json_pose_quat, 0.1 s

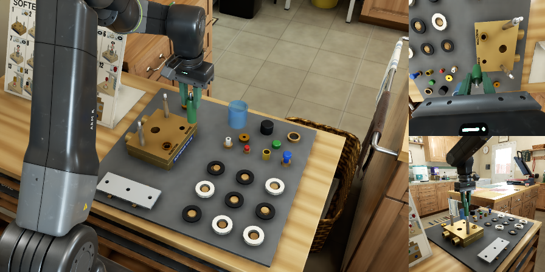R 596 33 986, 0 -1 -100, 0 100 -1, 24. Base. Camera -120 -365 1677, 63 32 -71, 44 -90 -1
{"arm": {"position": [0.596, 0.033, 0.986], "rotation": [0.001, 0.000, -1.000, 0.003], "gripper": 0.024}, "base": [0.000, 0.000, 0.000]}

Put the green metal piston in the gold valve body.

{"arm": {"position": [0.571, 0.078, 0.984], "rotation": [0.002, 0.000, -1.000, 0.000], "gripper": 0.014}}
